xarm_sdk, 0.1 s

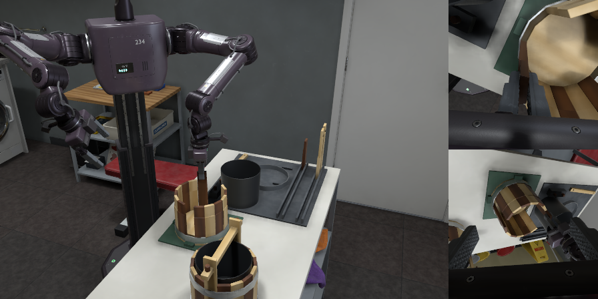R 537 -187 1216, -18 54 -82, -86 32 40, 110. L 462 154 1005, 0 0 -100, 93 -36 0, 9. Base. Camera 1727 -248 1778, -83 32 -45, 37 93 -1
right.set_servo_cartesian([537.1, -186.8, 1216.1, 154.2, 23.8, -121.2])
right.set_gripper_position(850)
left.set_servo_cartesian([461.5, 153.9, 1005.1, 180.0, -0.2, 68.9])
left.set_gripper_position(67)
base.move(0.0, 0.0, 0.0)

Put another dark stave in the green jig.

right.set_servo_cartesian([536.9, -186.3, 1216.2, 154.1, 23.8, -121.2])
left.set_servo_cartesian([461.4, 153.3, 1002.4, 180.0, -0.2, 68.9])
left.set_gripper_position(0)
base.move(0.0, 0.1, 0.0)
